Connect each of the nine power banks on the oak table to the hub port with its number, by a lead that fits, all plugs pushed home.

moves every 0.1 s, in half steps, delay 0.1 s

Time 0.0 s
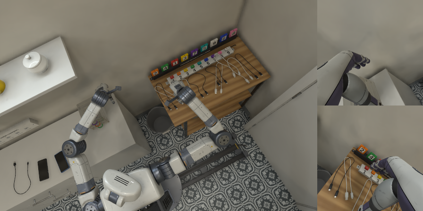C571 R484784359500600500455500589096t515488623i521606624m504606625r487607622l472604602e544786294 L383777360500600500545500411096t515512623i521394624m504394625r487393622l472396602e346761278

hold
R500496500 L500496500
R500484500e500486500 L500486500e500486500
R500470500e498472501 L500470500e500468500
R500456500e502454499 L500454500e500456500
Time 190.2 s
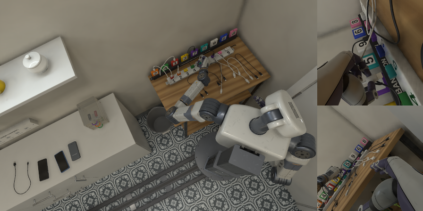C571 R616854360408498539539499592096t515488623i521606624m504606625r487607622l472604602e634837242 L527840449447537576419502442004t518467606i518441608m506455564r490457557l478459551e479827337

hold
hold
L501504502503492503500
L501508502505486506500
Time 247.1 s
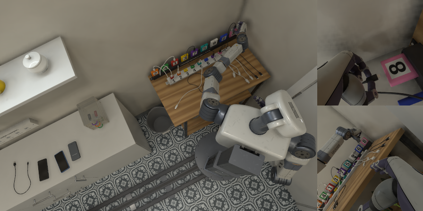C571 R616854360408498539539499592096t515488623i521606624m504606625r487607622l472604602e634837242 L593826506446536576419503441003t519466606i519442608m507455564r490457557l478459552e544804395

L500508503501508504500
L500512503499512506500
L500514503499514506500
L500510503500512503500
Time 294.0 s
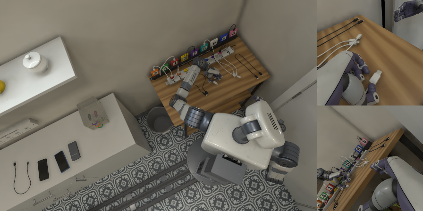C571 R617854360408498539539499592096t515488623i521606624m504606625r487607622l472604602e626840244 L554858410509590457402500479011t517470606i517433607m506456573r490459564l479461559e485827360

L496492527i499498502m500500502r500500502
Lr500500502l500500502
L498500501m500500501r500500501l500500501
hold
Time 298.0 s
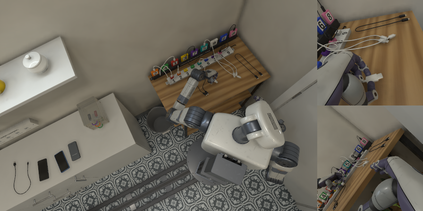C571 R617854360408498539539499592096t515488623i521606624m504606625r487607622l472604602e626840244 L553853409530593478438501422004t518467606i518440607m506456567r491460560l479461555e478835338

L453452531551522534500t500495498i501507497m500500497l500499498
L445468534555522535500m500499498
L443474534556520537500t500498499i501504498m500499498r499499499l500499499
L443476534556514537500t500499499m500499500l500499499
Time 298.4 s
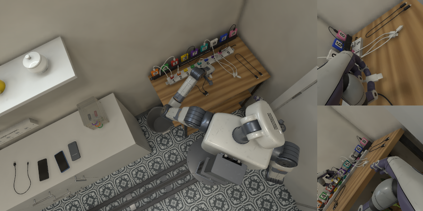C571 R617854360408498539539499592096t515488623i521606624m504606625r487607622l472604602e626840244 L542842417504599513425511434004t518467606i518440608m506456564r491459557l479460552e470829342

L444478536554508538500r499499500l500499500
L444480536553500542500m500500502
L444482538552494545500e488500479
L446484539549490548500
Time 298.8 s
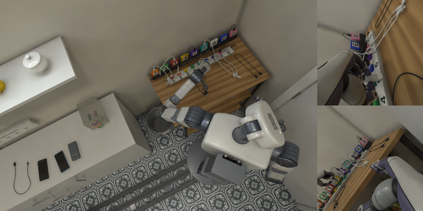C571 R617854360408498539539498592096t515488623i521606624m504606625r487607622l472604602e626840244 L531837425483588544420513442004t518467606i518440608m506455564r490458557l478459552e461824340

L446490541546488547500
L447506549545490546500t500498499m500500499
L452526555543496543500
L462538552533500535500i501505498
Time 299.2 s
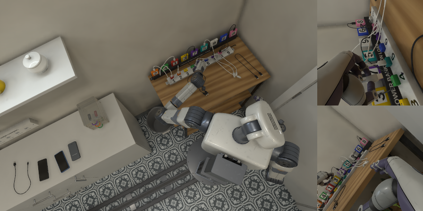C571 R617854360408498539539498592096t515488623i521606624m504606625r487607622l472604602e626840244 L518835435453556568420506440004t518467606i518440608m506455565r490458557l478459552e461826336

L473538543526502525500t501497498m500500499r500499499l500500499
L487524526514502514500
Lt500499499i500504498
Lm500500501l501500500
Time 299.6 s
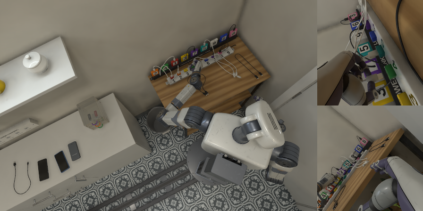C571 R617854360408498539539499592096t515488623i521606624m504606625r487607622l472604602e626840244 L513840443446537576419502441004t518467606i519440608m507455563r490457557l478459551e463828333

Lr500500501l501500501
hold
L500504500497502497500
L497508500493508495500
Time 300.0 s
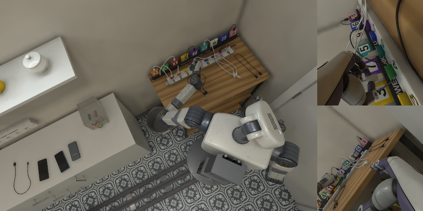C571 R617854360408498539539499592096t515488623i521606624m504606625r487607622l472604602e626840244 L513840443447538576419503441004t518467606i518440608m506455564r490457557l479459552e463828333

L497510500489512493500
L497510500487514493500
L498508501489510493500
hold
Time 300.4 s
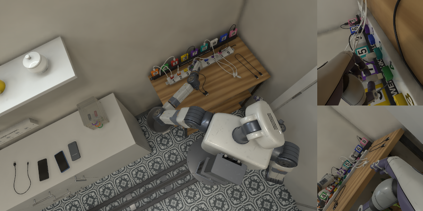C571 R617854360408498539539498592096t515488623i521606624m504606625r487607622l472604602e626840244 L513843443454545577415502448004t518467606i518440608m506455564r490457558l479459552e458824335

hold
L500500500499500498500
hold
L500500500
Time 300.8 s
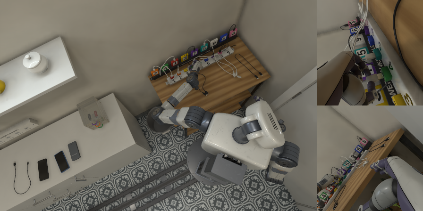C571 R617854360408498539539499592096t515488623i521606624m504606625r487607622l472604602e626840244 L513843443456547576414503449004t518467606i518440608m506455564r490457558l479459552e456822336

Lt500498499m500500501
Lt500497498i501505497m500500499
L502502499r500500499l500500499
L500504500
L500506500m500500499
L500508500
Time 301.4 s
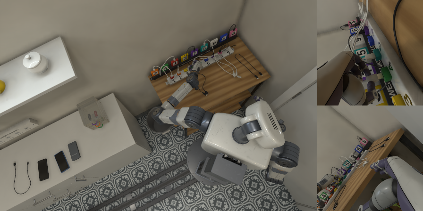C571 R617854360408498539539499592096t515488623i521606624m504606625r487607622l472604602e626840244 L513843443456547576414503449004t518467606i518440608m507455564r490457557l478459552e457822336

L500510500
L500508500
Li501506498r500499499
Lt500496498i501507497
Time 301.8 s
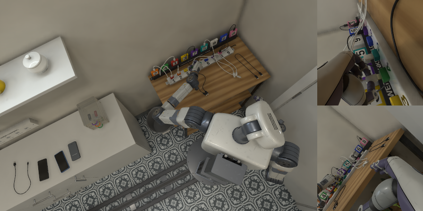C571 R617854360408498539539498592096t515488623i521606624m504606625r487607622l472604602e626840244 L513844443456547576414503449004t518467605i518440607m507455563r490457557l478459551e457823335

Lt501494498i502509496
Lt501493497i502510495
Lt502490495i503513493
Lt502486492i503516490
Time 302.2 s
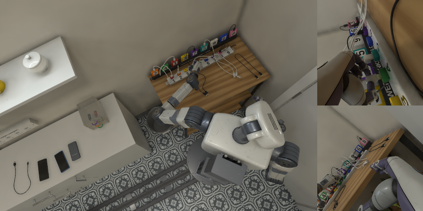C571 R617854360408498539539498592096t515488623i521606624m504606625r487607622l472604602e626840244 L514845443456547576414503449004t517466606i518440608m507455563r490457556l478459551e457823335

L497506500
L497510500t502485492i501518489
L497512500
L496516501
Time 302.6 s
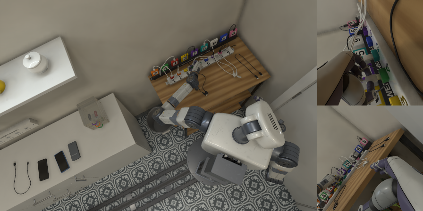C571 R617854360408498539539498592096t515488623i521606624m504606625r487607622l472604602e626840244 L514845443456547576414503449004t516466605i519440608m507455563r490457556l478459551e457823335

L494518499
L494520499
L496518498
L496518498
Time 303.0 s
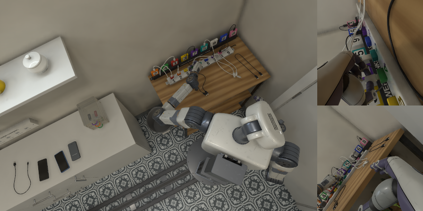C571 R617854360408498539539498592096t515488623i521606624m504606625r487607622l472604602e626840244 L513846443456547577414503449003t516466605i518440608m507455563r490457556l478459551e458823334

hold
hold
hold
Lt505486493
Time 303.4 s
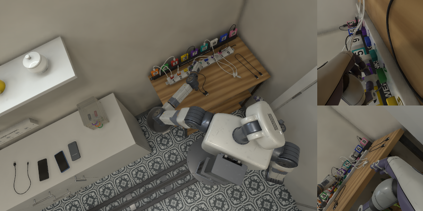C571 R617854360408498539539498592096t515488623i521606624m504606625r487607622l472604602e626840244 L513846443456547577414504449003t515466605i518440608m507455563r490457556l478459551e458823334

hold
L496514498t503491496i502511494
L497510500t500498499i500502499
L497506500t500502500i500499500
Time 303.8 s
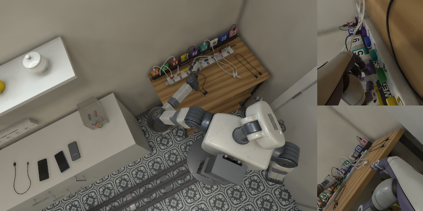C571 R617854360408498539539498592096t515488623i521606624m504606625r487607622l472604602e626840244 L513846443456547577414504449003t516466605i518440608m507455563r490457556l478459551e458823334

L498502501t500504501i500497500
L500490503500502503500t500506500i500496499
L501472502502510506500t500504500i500497500
L502464499502516506500t500501500i499497500m500500502r500501501l500501501
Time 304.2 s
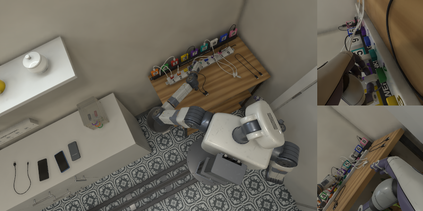C571 R617854360408498539539499592096t515488623i521606624m504606625r487607622l472604602e626840244 L513845443456547577414502449010t515470605i518436608m507455563r490457556l478459551e457823335

L500476500501512504500t501500501m500501506r500500503l500501504
L500492500t502500501m500500506r500501504l500501503
Lt502501501m500500506r500503505l501501506
Lm500500505r500502506
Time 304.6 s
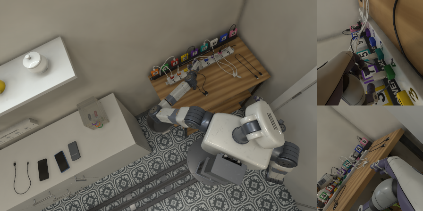C571 R617854360408498539539498592096t515488623i521606624m504606625r487607622l472604602e626840244 L513841443460545580411500455011t516471606i517434608m507456569r490458559l478460554e452817337

Lt501497501i501504500m500501505r500502506l501501505
Lt501495500i501505500r500500504
Lt500495500i501505500l500500501
Li501505500
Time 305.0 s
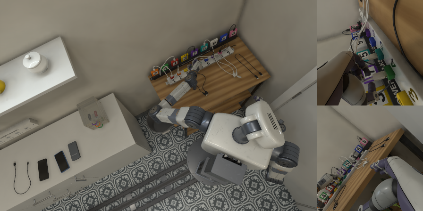C571 R617854360408498539539498592096t515488623i521606624m504606625r487607622l472604602e626840244 L513841443460545580411500455006t518468607i518438608m507457574r490460566l479461560e452818337

Li500505500
Lt500499500i500505500
Lt500498500i500505500
L500504500t500497500i501505500
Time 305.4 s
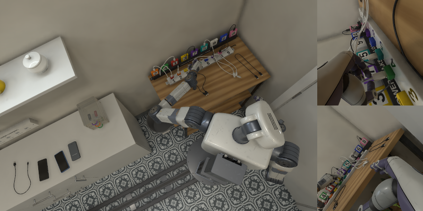C571 R617854360408498539539499592096t515488623i521606624m504606625r487607622l472604602e626840244 L513841443460545580411500455001t517466607i518443608m507457574r490460566l479461560e452818337

L500508500t500497500i501505500
L499512498t500501499i500501499
L496516498t501495497i501507496m500500499r500500499l500500499
L496520498t502488493i503513491m500500497r500500497l500500497
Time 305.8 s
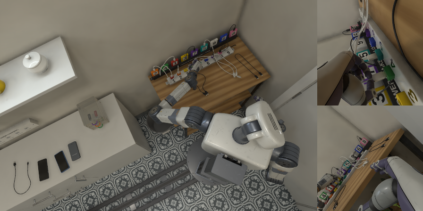C571 R617854360408498539539498592096t515488623i521606624m504606625r487607622l472604602e626840244 L514842443460545580411501455000t517464606i519446609m507457574r490460566l479461560e453818337

L494522499t503482489i504519486l501500497
L494526499i504518487m500500497r500500497
L493530501t503484491m500500497r500500497l501499498
L492534499i504517488m500500497l501499498
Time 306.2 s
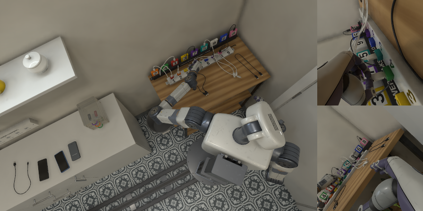C571 R617854360408498539539498592096t515488623i521606624m504606625r487607622l472604602e626840244 L514842443461544581410501456000t517461604i519447607m507457571r490460563l479461557e453818336

L490538498m500500497r500500497l500500498
L490540498m500500497r500500497l500500498
L492540499
L492538496i504518488m500500497r500499497l500499498
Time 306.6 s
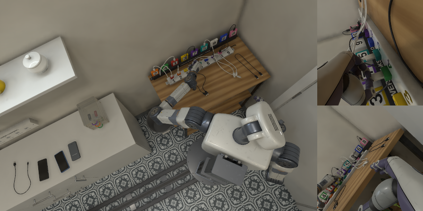C571 R617854360408498539539498592096t515488623i521606624m504606625r487607622l472604602e626840244 L513843443461544581410502456000t516460604i519447607m507456567r490460559l479460554e453819336

hold
hold
L493530498m500500498l500499499
L496520498t503489494i503513491m500499500r499500501l500500501
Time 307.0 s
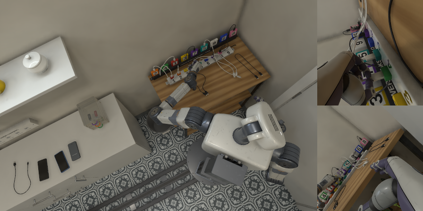C571 R617854360408498539539498592096t515488623i521606624m504606625r487607622l472604602e626840244 L513843443461544581410502456000t516460604i519447607m507456565r490459557l479459552e453819335

L497510500t502499499i501502497m500499504r500502503l501502502
L500502500t501508502i499491500m499500509r500501505l500501504
L500500500t501511503i499488501l500501503
L502498499497498500500t501512504i498488501m500499504r500500503l500500503
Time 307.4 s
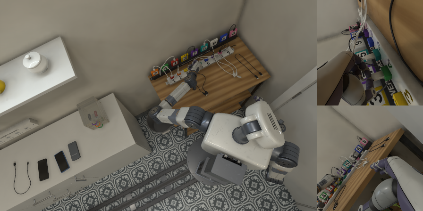C571 R617854360408498539539498592096t515488623i521606624m504606625r487607622l472604602e626840244 L513843443460545580411501455000t517463604i519443607m506456570r490460561l478460555e453818337

L507486484492496494500t501507501i499494500m500500502r500500502
L521472465483494483500t500501500i500499500m500500502r500500502l500500502
L538464448475496469500r500500502
L555464444469504458500r500500502l500500502
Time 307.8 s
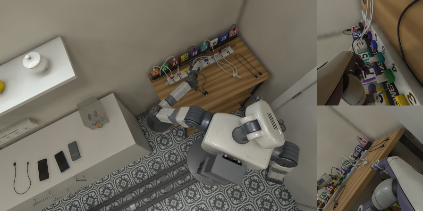C571 R617854360408498539539499592096t515488623i521606624m504606625r487607622l472604602e626840244 L516840439462554575412504453012t518472607i518434608m506456574r490460564l478461557e452817337

L581478454465518451500i500501500
L604492467463532445500r500499502
L619502478460536448500
L627504484455532451500
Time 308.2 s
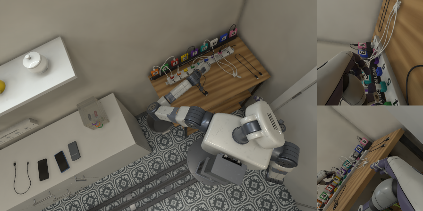C571 R617854360408498539539498592096t515488623i521606624m504606625r487607622l472604602e626840244 L534837429494578562410523462010t518471607i518435608m506456574r490460566l478461559e450813341

L631506486452516460500
L632508488446498469500
L638508486441476478500
L638508486439458485500
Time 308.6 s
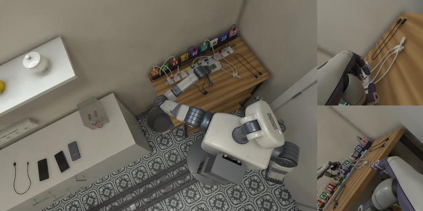C571 R617854360408498539539498592096t515488623i521606624m504606625r487607622l472604602e626840244 L560839425519593532415532458010t518471607i518435608m506456574r490459566l478461559e460816354

L635514485439440488500
L624522487440434487500
L598542490445440480500
L566560492454452475500
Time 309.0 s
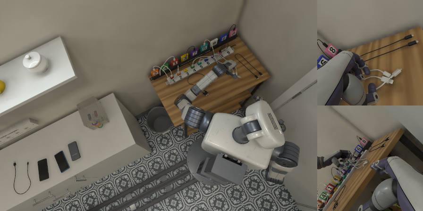C571 R617854360408498539539499592096t515488623i521606624m504606625r487607622l472604602e626840244 L586843421523597499442513420010t518471607i518435608m506456574r490459566l478461559e494829360

L532568498464466475500
L511560501475480479500
R500500500 L501538502487492487500
L498516501
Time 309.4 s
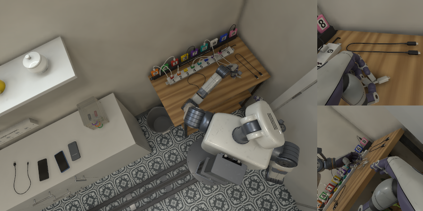C571 R617854360408498539539498592096t515488623i521606624m504606625r487607622l472604602e626840244 L593854420539591483461500408010t518471607i518435608m506456574r490459566l478461559e505835353

L500502500500500497500
hold
hold
L518508490495500504500
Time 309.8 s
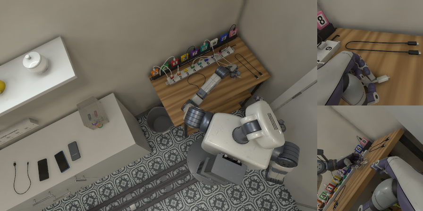C571 R617854360408498539539499592096t515488623i521606624m504606625r487607622l472604602e626840244 L593855420541590483461500408010t518471607i518435608m506456574r490459566l478461559e505835352

L535520482489500506500
L535528482488500504500
L518532493e510498502
L504522499e495498504
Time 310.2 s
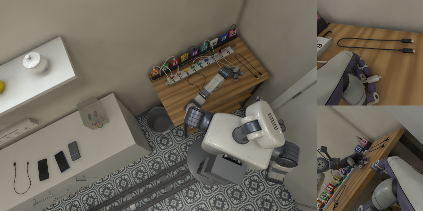C571 R617854360408498539539499592096t515488623i521606624m504606625r487607622l472604602e626840244 L598859417538590477461493408010t518471607i518435608m506456574r490459566l478461559e510835352

hold
hold
hold
Lr499500500
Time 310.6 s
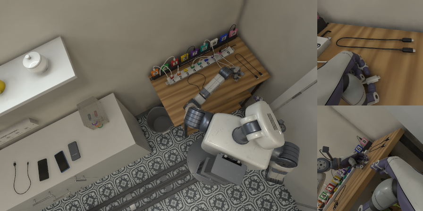C571 R617854360408498539539498592096t515488623i521606624m504606625r487607622l472604602e626840244 L599860418538590478461494408010t518471607i518435608m506456574r490460566l478461559e509835353

hold
Lt500495500i500505500r500500501
hold
Li500505500
